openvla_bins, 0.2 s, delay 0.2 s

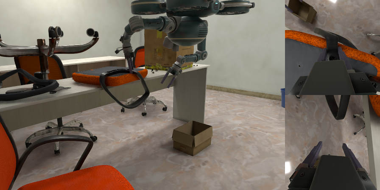R 183 -85 1801, -52 84 17, -56 -49 67, 70. L -77 -172 1617, 18 93 32, -17 34 -92, 36. Camera 1075, -1 -97 -25

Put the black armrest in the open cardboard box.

160 125 142 137 142 105 222 128 128 128 128 128 128 86
